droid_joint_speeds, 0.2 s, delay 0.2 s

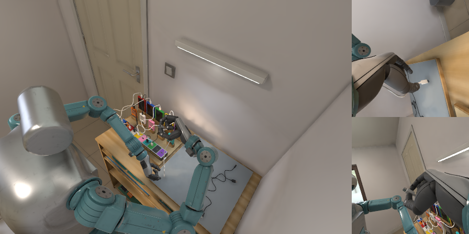R joints 49 52 -7 105 140 -70 15, 388 -202 1293, -47 84 -27, 71 54 45, 0, tips 18 36 106, 19 53 107, 6 45 63. L joints 87 -1 -117 85 68 -8 -47, 405 -202 875, 54 -49 -69, 69 73 2, 20, tips 15 -22 124, 15 -71 125, 6 -43 74. Torso joints 319. Base. Camera 26 -521 1843, 58 39 -71, 63 -77 9

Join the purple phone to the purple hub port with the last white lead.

[-0.01, 0.00, 0.01, 0.00, 0.01, 0.00, 0.00, 1.00, 0.000, 0.000, 0.000, 0.000, 0.000, 0.000, 0.000, 0.000, 0.000, -0.58, 0.06, 0.29, -0.29, -0.71, 0.24, -0.37, 0.89, -0.004, 0.029, 0.009, -0.008, -0.029, 0.009, 0.000, -0.005, 0.004, 0.000, 0.000, 0.000, 0.00]
